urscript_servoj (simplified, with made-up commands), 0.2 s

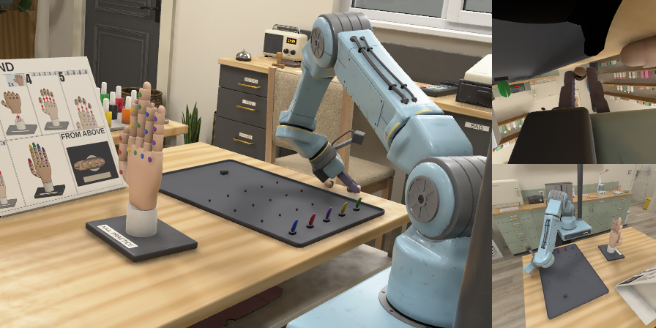R joints 26 59 -10 82 -64 78 -67, 452 -413 24, -60 -47 -64, 62 -78 -1, 18. Torso joints 502. Base. Camera -269 901 466, 60 -75 -27, -76 -64 10
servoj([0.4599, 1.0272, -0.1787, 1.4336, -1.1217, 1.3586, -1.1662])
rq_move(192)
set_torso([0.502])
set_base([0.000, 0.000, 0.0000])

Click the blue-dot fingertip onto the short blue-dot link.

servoj([0.4611, 0.9689, -0.1540, 1.4577, -1.0936, 1.3570, -1.1824])
rq_move(255)
set_base([0.000, 0.000, -0.0001])
